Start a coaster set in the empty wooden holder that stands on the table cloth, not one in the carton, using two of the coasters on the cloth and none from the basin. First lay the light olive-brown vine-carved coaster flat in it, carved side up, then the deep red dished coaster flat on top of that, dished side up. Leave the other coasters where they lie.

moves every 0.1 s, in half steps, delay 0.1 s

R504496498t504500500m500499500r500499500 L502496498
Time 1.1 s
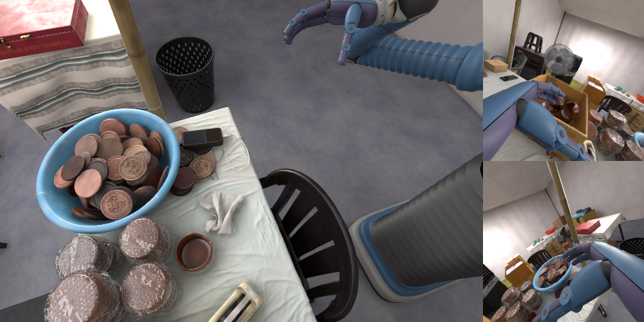C560 R532588366435530430427499568116t515473639i523611642m506611642r489611637e604665465 L534611208418538542547505588116t515527639i523389642m506389642r489389637e648696175

Rt507507502m500482501r500485502
R502496498t506508502r499482502
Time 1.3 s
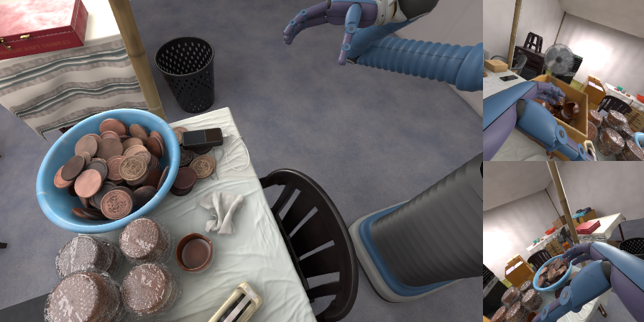C560 R532588366435530430427499568116t517473639i523611642m506610642r489611638e604665465 L534611208418539542547505588116t515527639i523389642m506389642r489389637e647696175

Rt503509502m501486502r498482502 L504498500
Rm500482498r497482500
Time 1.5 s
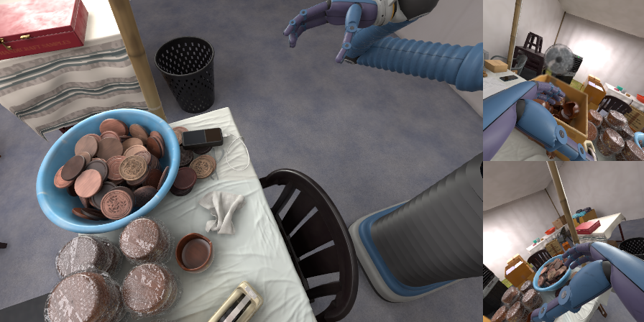C560 R532588366435530430427499568108t521480641i523611642m506595643r489596639e604665465 L534611208418539542547505588116t515527639i523389642m506389642r489389637e647696175

Rm499482497r497482499
Rm498483497r498482498
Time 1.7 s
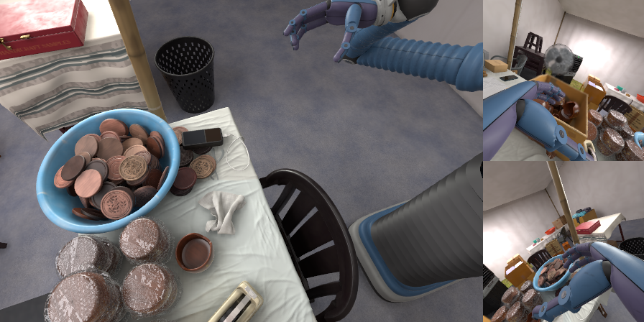C560 R532588366435530430427499568099t522483641i523611642m506585643r487585640e604665465 L534611208418539542547505588116t515527639i523389642m506389642r489389637e647696175

Rm498484495r500483496
Rm499484494r501484495
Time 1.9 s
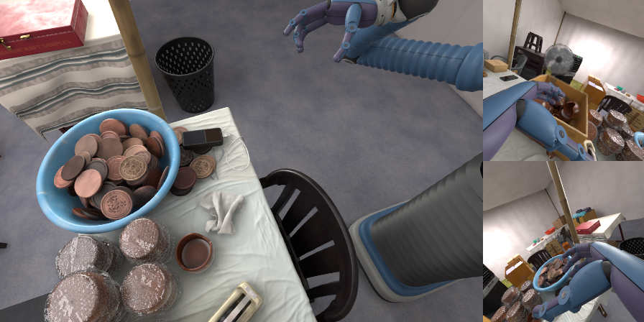C560 R532588366435530430427499568094t522483641i523611642m505575641r485574638e604665465 L534611208418539542547505588116t515527639i523389642m506389642r489389637e647696175

Rm500484493r502484495
Rt500495499m501485493r502485494
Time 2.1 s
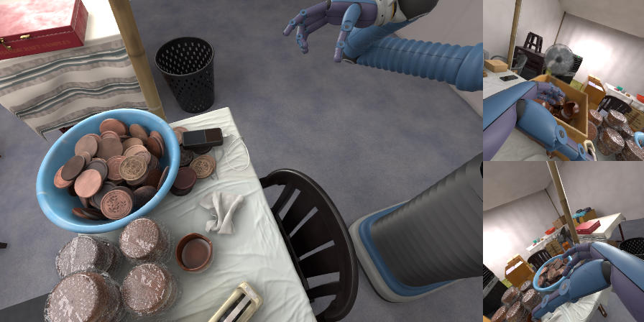C560 R532588366435530430427499568090t522482641i523611642m504563636r486563635e604665465 L534611208418539542547505588116t515527639i523389642m506389642r489389637e647696175

Rt500495499m501486492r502485493
Rt500493498m500487491r502486492
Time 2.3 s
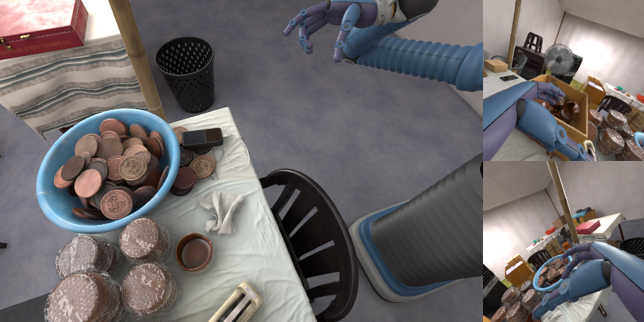C560 R532588366435530430427499568086t522481642i523611642m505554632r488553631e604665465 L534611208418539542547505588116t515527639i523389642m506389642r489389637e647696175

Rt500499499m500487490r502487491
Rt500499500m500488490r502488490
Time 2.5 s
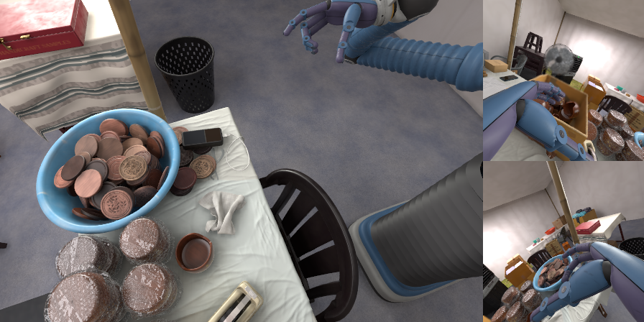C560 R532588366435530430427499568086t522477640i523611642m505545625r489544626e604665465 L534611208418539542547505588116t515527639i523389642m506389642r489389637e647696175

Rm500489489r501488490
R504494498m500490489r502489489
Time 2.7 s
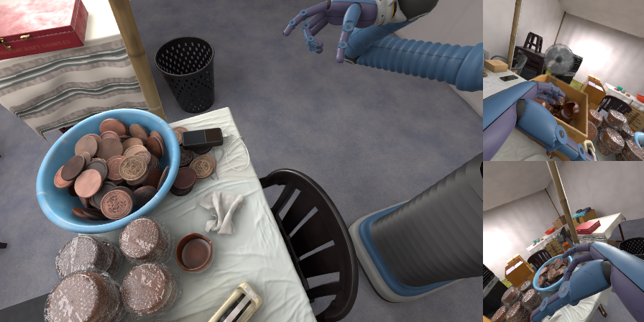C560 R532588366435530430427499568081t522477641i523611642m505537619r490536619e604665465 L534611208418539542547505588116t515527639i523389642m506389642r489389637e647696175

R506492498t500502500m500491488r502490489
Rm500492488r501491488
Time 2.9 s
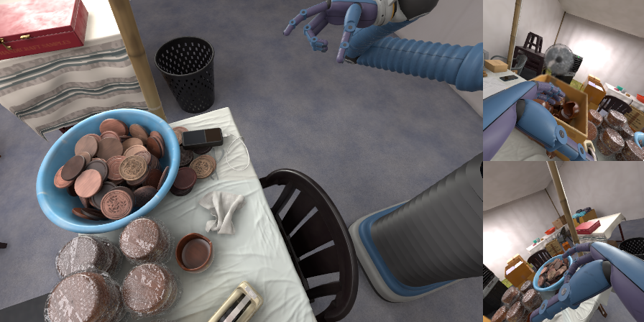C560 R532588366435530430427499568079t522477640i523611642m505531611r491529612e604665465 L534611208418539542547505588116t515527639i523389642m506389642r489389637e647696175

Rt500504501m500493488r501492488
Rt500504500m500494487r501493488
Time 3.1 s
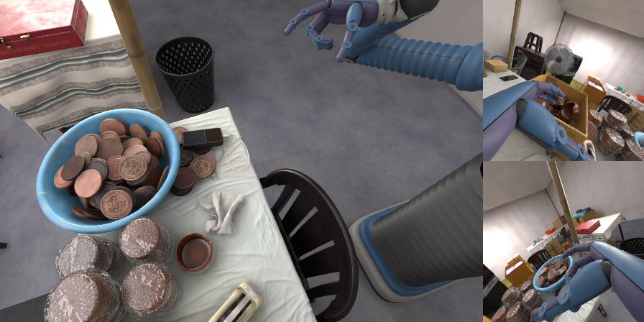C560 R533588366435530430427499568074t522479641i523611642m505526603r492523604e604664465 L534611208418539542547505588116t515527639i523389642m506389642r489389637e647696175

Rm501495487r501494487
R502498496m501496487r501495487
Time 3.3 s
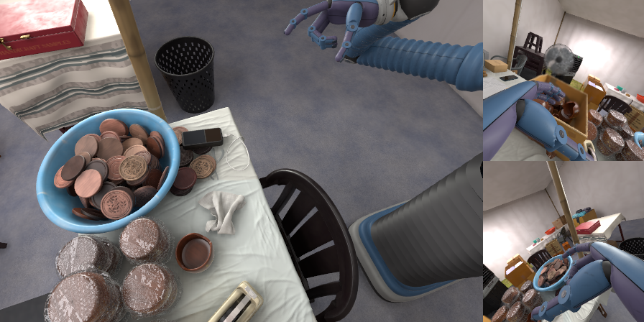C560 R533588366435530430427499568069t522482641i523611642m505522595r493519596e604664465 L534611208418539542547505588116t515527639i523389642m506389642r489389637e647696175

R476518491502504498500m500497488r500496487
R445544483506510494500m500500491r500498489
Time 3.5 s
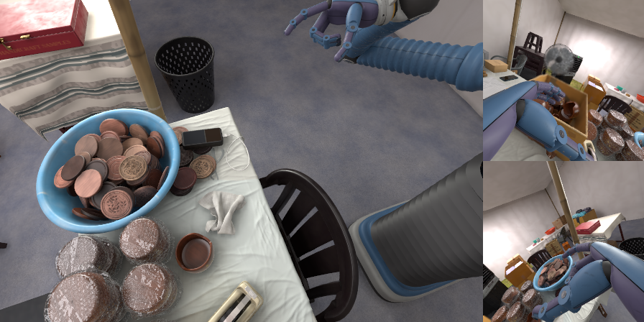C560 R532588365435530431427499568067t522483641i523611642m506519587r493515587e604664465 L534611208418539542547505588116t515527639i523389642m506389642r489389637e647696175

R417566477508514492500m500501493r500500491
R407576475509514490500m500503495r500501493e476520469
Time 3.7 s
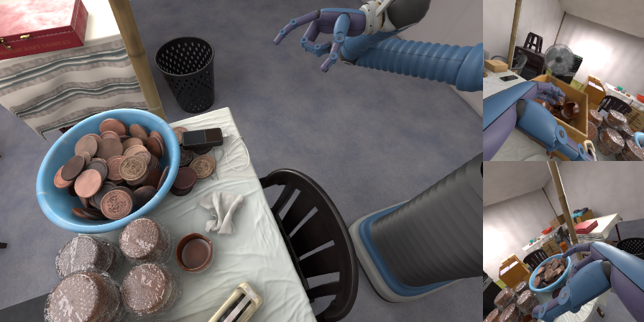C560 R525595364433534434430499571067t522483641i523611642m506519580r493514580e602665463 L534611208418539541547505588116t515527639i523389642m506389642r489389637e648696175

R403580475509516490500m500503495r500502495e472524460 L502496498
R403580475509516490500m500503496r500503495e467528452
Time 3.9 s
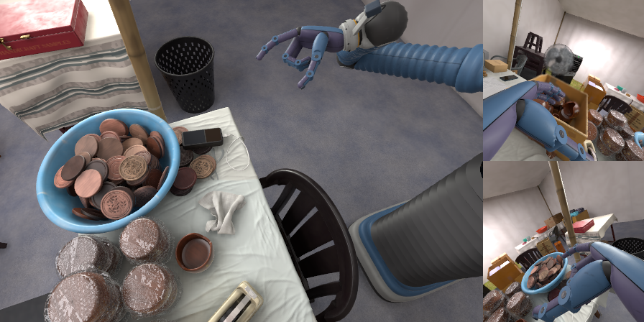C560 R514604361431538439434500575068t522483641i523611642m506521577r493515576e600667460 L534611208418539542547505588116t515527639i523389642m506389642r489389637e647696175

R403580473509516490500m500504496r500503496e465530446
R401582473509516488500m500504496r499503496e463532442
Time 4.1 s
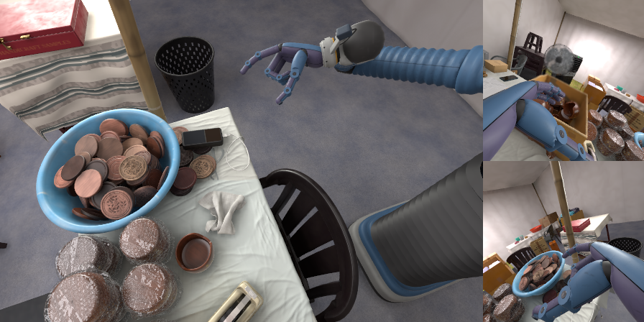C560 R504613359429542444438500578069t522483641i523611642m506523574r493517573e596670456 L534611208418539542547505588116t515527639i523389642m506389642r489389637e647696175

R405580473507516488500m500504496r499503496e463530438
R411582475507516490500m500504496r499503496e465530438
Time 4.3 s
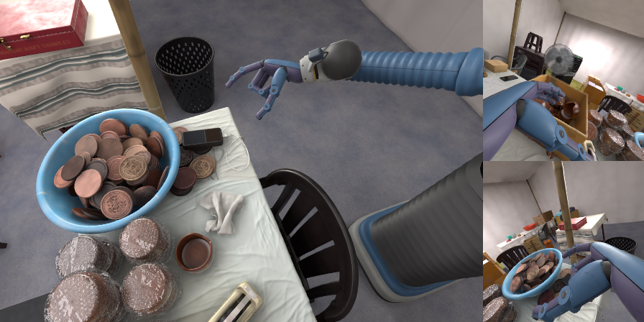C560 R493622357428547449442500582070t522483641i523611642m506526571r492519570e593672450 L534611208418539541547505588116t515527639i523389642m506389642r489389637e647696175

R427584478507518490500m500504497r500504496e473530444
R445584483507518488500m500503498r500504497e481528451
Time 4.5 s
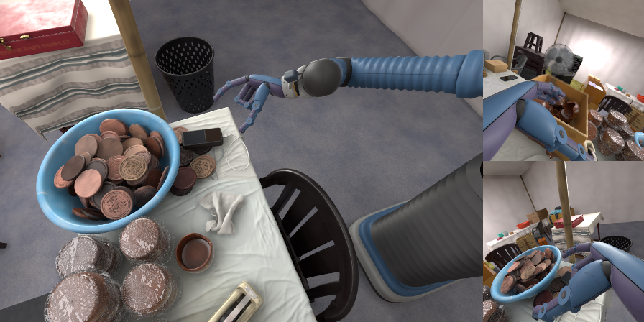C560 R484631355427551454447500585071t522483641i523611642m506529569r492521567e589675444 L534611208418539542547505588116t515527639i523389642m506389642r489389637e647696175

R461584486507518488500r500504497e486526457
R471588488507518486500r499504497e490528459
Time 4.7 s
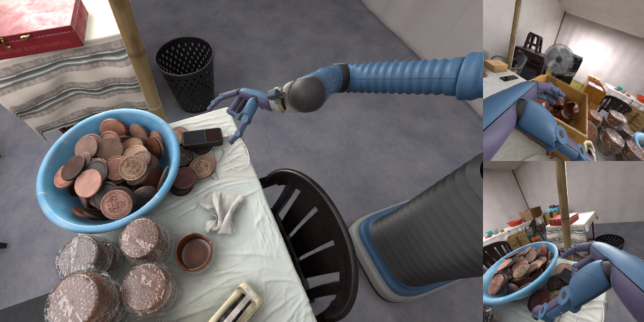C560 R478641353427555460452500588072t522483641i523611642m506531568r492524565e587678439 L534611208418539542547505588116t515527639i523389642m506389642r489389637e647696175

R475590489507518486500r499504497e492530460
R475588489505516486500e492528458
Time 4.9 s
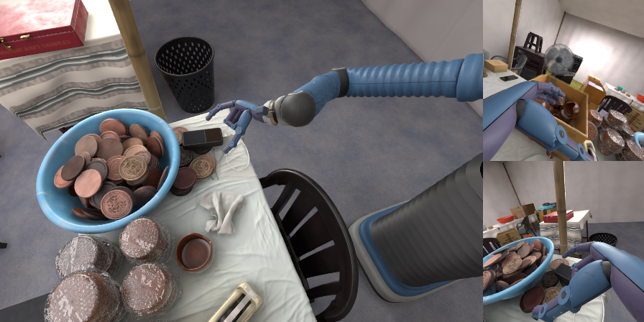C560 R475651353427560466458500591073t522483641i523611642m506531568r491527563e586681435 L534611208418539541547505588116t515527639i523389642m506389642r489389637e647696175

R475586489505516486500e490528457
R475584489505516486500e490526455
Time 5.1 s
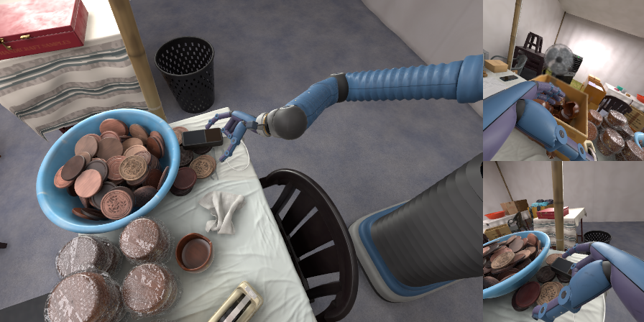C560 R472661352429564471463501593073t522483641i523611642m506531568r491528562e585683432 L534611208418539542547505588116t515527639i523389642m506389642r489389637e647696175

R478574491505516488500e490522457
R484558491505514490500e492516464
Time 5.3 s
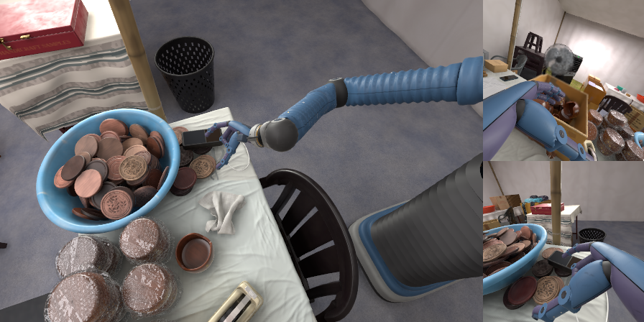C560 R469670351431568476469501595073t522483641i523611642m506531568r491528562e585686427 L534611208418539542547505588116t515527639i523389642m506389642r489389637e647696175

R492534496
R496510498
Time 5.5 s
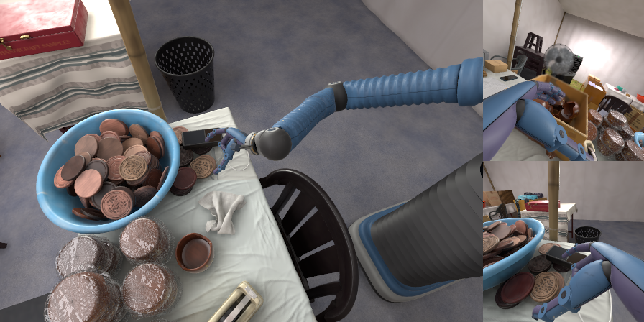C560 R468676350432570481473501596073t522483641i523611642m506531568r491528562e584688424 L534611208418539542547505588116t515527639i523389642m506389642r489389637e647696175

R500498500
hold
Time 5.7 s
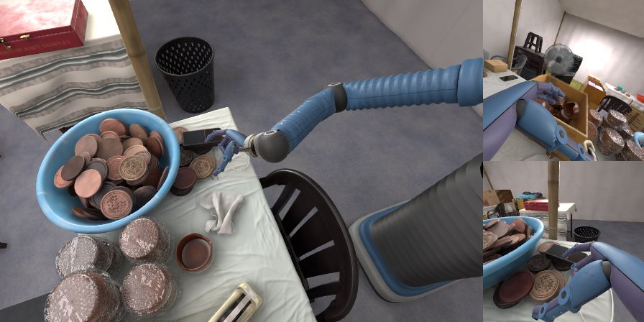C560 R467677351432571481474501596073t522483641i523611642m506531568r491528562e584688423 L534611208418539542547505588116t515527639i523389642m506389642r489389637e647696175

hold
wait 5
R486520495t500501500
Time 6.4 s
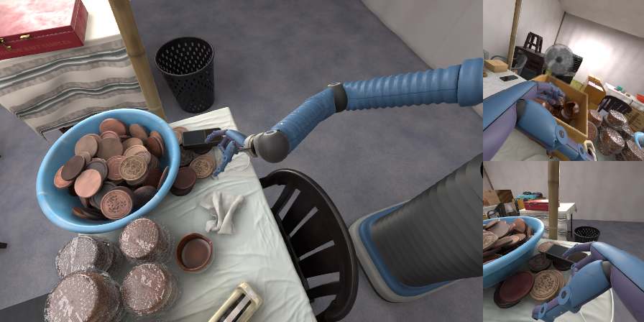C560 R467677350432571481473501596073t522483641i523611642m506531568r491528562e584688423 L534611208418539542547505588116t515527639i523389642m506389642r489389637e647696175

R473544488
R465558484500502498500
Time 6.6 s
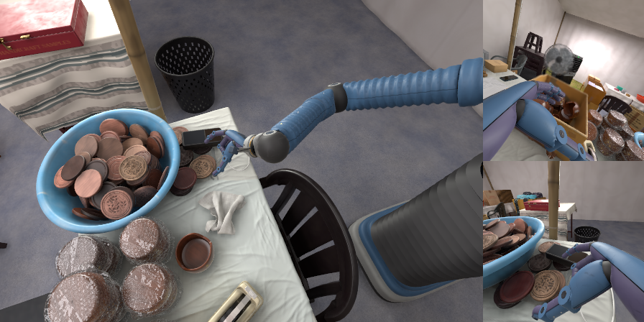C560 R466678350432570481473501596072t522483641i523611642m506531568r491528562e584689422 L534611208418539542547505588116t515527639i523389642m506389642r489389637e647696175

R467552484e494512472
R477538489
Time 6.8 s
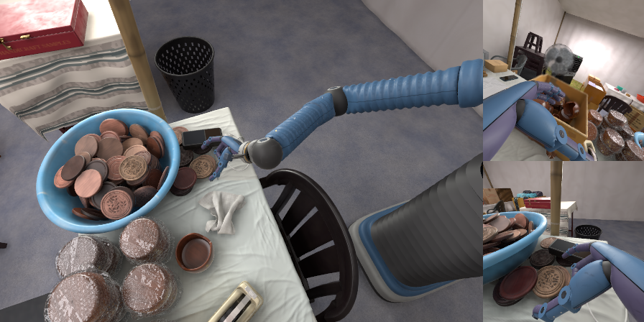C560 R462685349432571481474501597072t522484641i523611642m506531568r491528562e584691419 L534611208418539542547505588116t515527639i523389642m506389642r489389637e647696175

R486524493
R494508496
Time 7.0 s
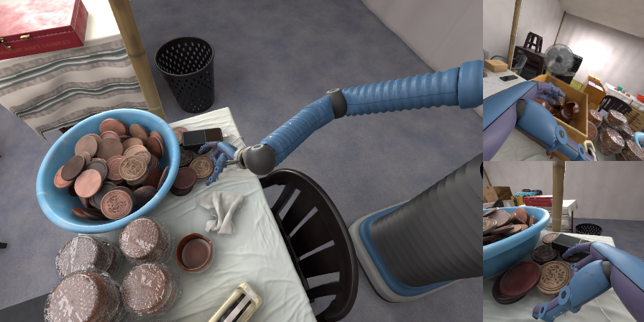C560 R459690348432571482474501597072t522484641i523611642m506531568r491528562e583691418 L534611208418539542547505588116t515527639i523389642m506389642r489389637e647696175

R498500498
hold
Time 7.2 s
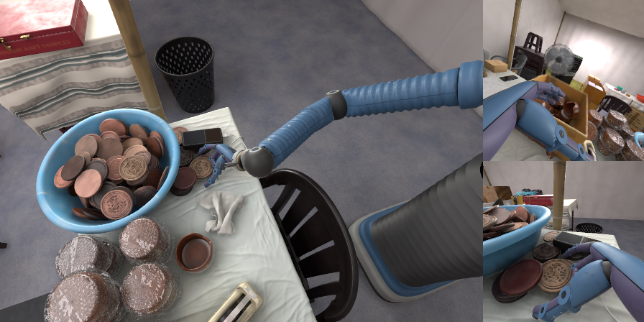C560 R458692347432571481474501597072t522484641i523611642m506531568r491528562e583692417 L534611208418539542547505588116t515527639i523389642m506389642r489389637e647696175

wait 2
Rt499501501i501496501
Rt496501501
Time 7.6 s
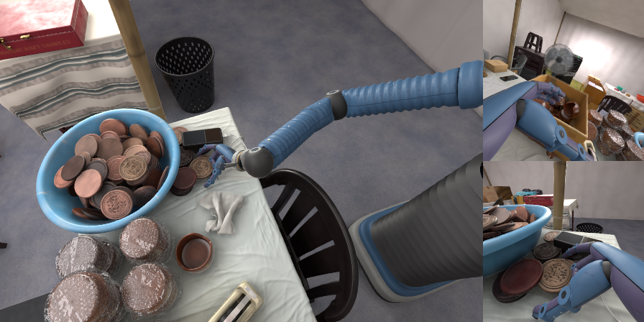C560 R458692347432571481474501597072t522484641i523611642m506531568r491528562e583692417 L534611208418539542547505588116t515527639i523389642m506389642r489389637e647696175

Ri500496501
Rt496502501i500498500
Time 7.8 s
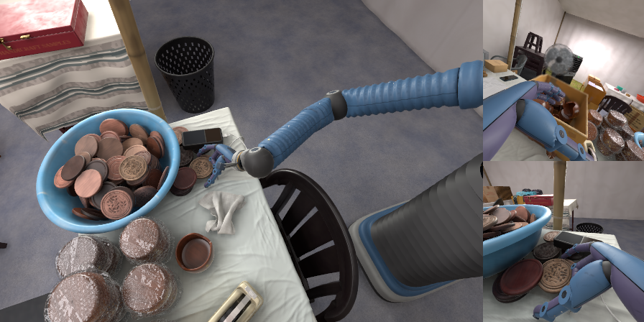C560 R458692347432571481474501597069t520485642i524607643m506531568r491528562e583692417 L534611208418539542547505588116t515527639i523389642m506389642r489389637e647696175

Rt499507502i500498500
R502496498
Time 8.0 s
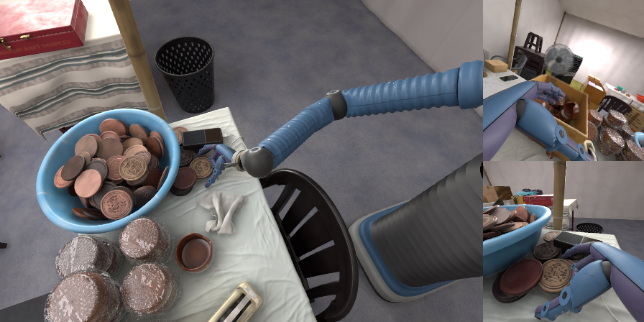C560 R458692347432571481474501597068t518486642i524606643m506531568r491528562e583692417 L534611208418539542547505588116t515527639i523389642m506389642r489389637e647696175

Rt500506502i500498500
Rt501507501
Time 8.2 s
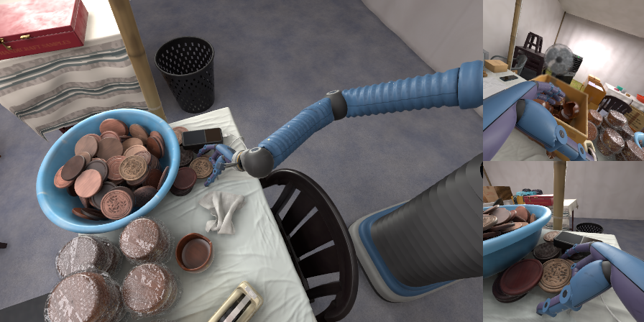C560 R458692347432571481474501597062t518491644i524605643m506531568r491528562e583692417 L534611208418539542547505588116t515527639i523389642m506389642r489389637e647696175

Rt501507501
Rt501507501i500498500
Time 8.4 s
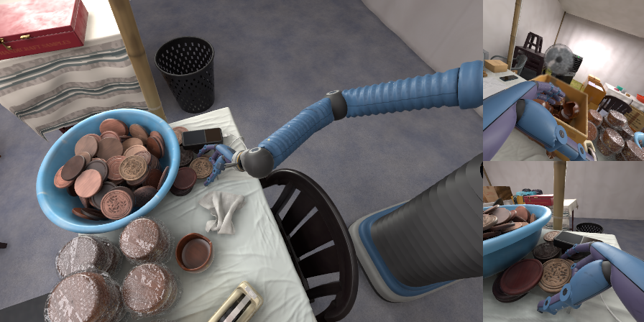C560 R458692347432571481474501597058t518495644i524604643m506531568r491528562e583692417 L534611208418539542547505588116t515527639i523389642m506389642r489389637e647696175

Rt501507501
Rt501507501
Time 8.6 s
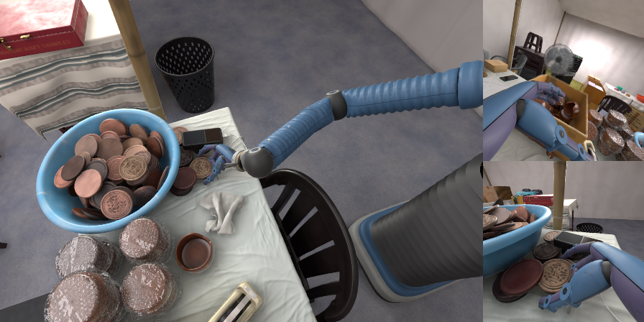C560 R458692347432571481474501597053t519499645i524604643m506531568r491528562e583692417 L534611208418539542547505588116t515527639i523389642m506389642r489389637e647696175

Rt501507501
Rt501507501
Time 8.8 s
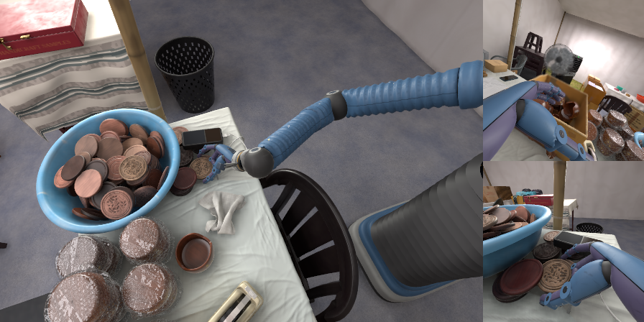C560 R458692347432571481474501597049t519503646i524603643m506531568r491528562e583692417 L534611208418539542547505588116t515527639i523389642m506389642r489389637e647696175

Rt501507501
Rt501509501
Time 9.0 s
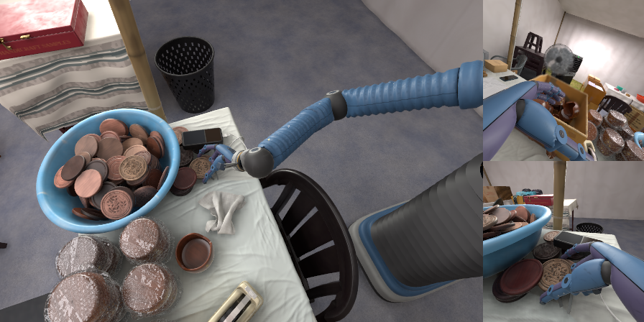C560 R458692347432571481474501597048t520505646i524604643m506531568r491528562e583692417 L534611208418539542547505588116t515527639i523389642m506389642r489389637e647696175

Rt500507501i499497501
Rt499505501i499495501
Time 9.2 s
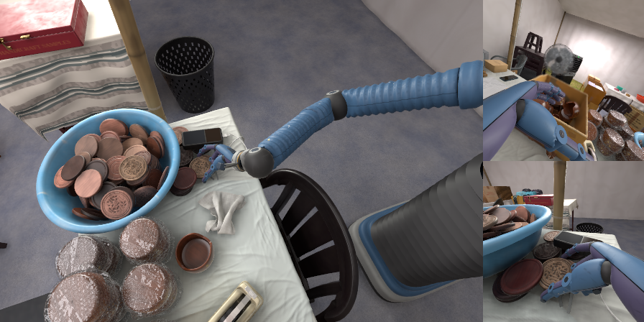C560 R458692347432571481474501597045t520508647i524606642m506531568r491528562e583692417 L534611208418539542547505588116t515527639i523389642m506389642r489389637e647696175

hold
hold
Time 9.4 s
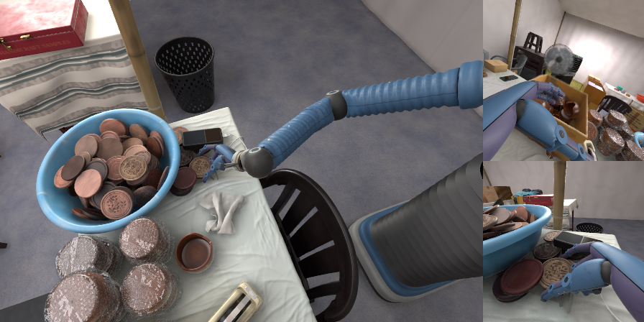C560 R458692347432571481474501597045t519509648i523606643m506531568r491528562e583692417 L534611208418539542547505588116t515527639i523389642m506389642r489389637e647696175

Rt500503500
hold
hold
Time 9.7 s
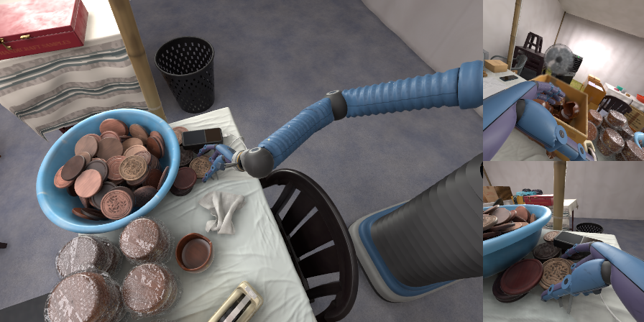C560 R458692347432571481474501597045t519508648i523606643m506531568r491528562e583692417 L534611208418539542547505588116t515527639i523389642m506389642r489389637e647696175

hold
hold
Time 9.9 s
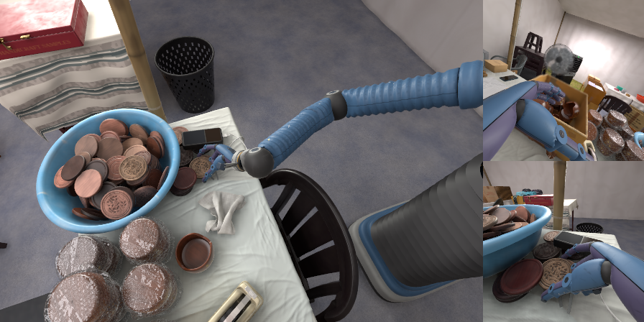C560 R458692347432571481474501597044t519508647i523605643m506531568r491528562e583692417 L534611208418539542547505588116t515527639i523389642m506389642r489389637e647696175

R508496502
R514496507
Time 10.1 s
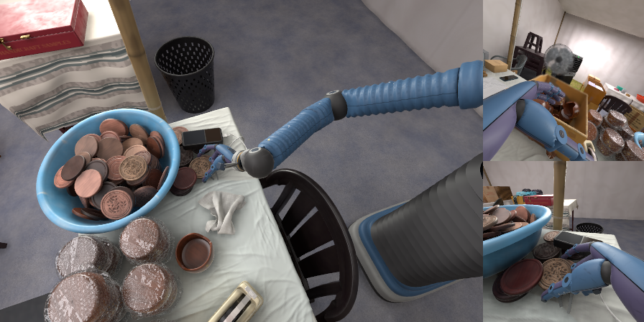C560 R458692347432571481474501597045t519508647i523605643m506531568r491528562e583692417 L534611208418539542547505588116t515527639i523389642m506389642r489389637e647696175

R518494509
R518492509498498502500
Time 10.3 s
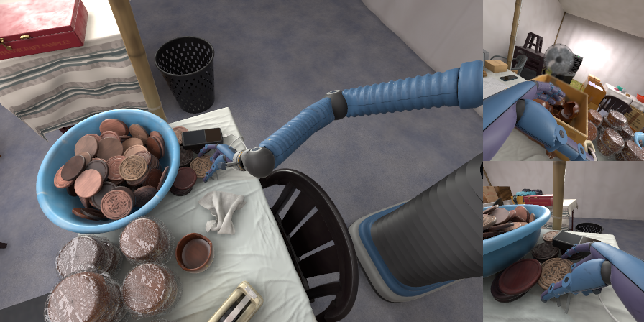C560 R459692348432571482474501597045t519508647i523605643m506531568r491528562e584692418 L534611208418539542547505588116t515527639i523389642m506389642r489389637e647696175

R518488509
R518480509
